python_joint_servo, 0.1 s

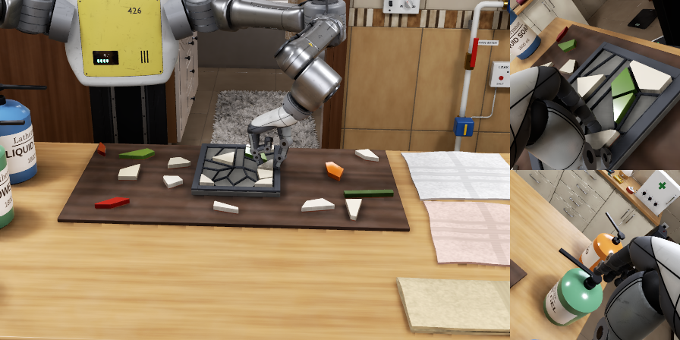R joints 90 69 -45 94 -100 96 -137, 614 -239 321, 0 0 -100, 100 0 0, 104, tips 9 -10 133, 25 112 135, 7 113 135, -11 113 131. L joints 77 65 -71 78 132 -88 -88, 636 327 44, 0 0 -100, 44 90 0, 11, tips 15 -32 134, 16 -69 136, 7 -48 71, -11 -45 63. Torso joints 617. Base. Camera 2103 89 733, -89 13 -43, 13 99 1
right.servo_j([1.570, 1.213, -0.790, 1.640, -1.749, 1.678, -2.398])
right.gripper.move(0.104)
right.move_thumb(0.009, -0.010, 0.133)
right.move_index(0.025, 0.112, 0.135)
right.move_middle(0.007, 0.113, 0.135)
right.move_ring(-0.011, 0.113, 0.131)
left.servo_j([1.347, 1.137, -1.232, 1.359, 2.298, -1.536, -1.540])
left.gripper.move(0.011)
left.move_thumb(0.015, -0.032, 0.134)
left.move_index(0.016, -0.069, 0.136)
left.move_middle(0.007, -0.048, 0.071)
left.move_ring(-0.011, -0.045, 0.063)
torso.move(0.617)
base.move(0.000, 0.000, 0.000)

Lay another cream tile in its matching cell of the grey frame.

left.servo_j([1.350, 1.139, -1.230, 1.361, 2.300, -1.539, -1.537])
left.gripper.move(0.013)
left.move_thumb(0.015, -0.029, 0.134)
left.move_index(0.016, -0.071, 0.136)
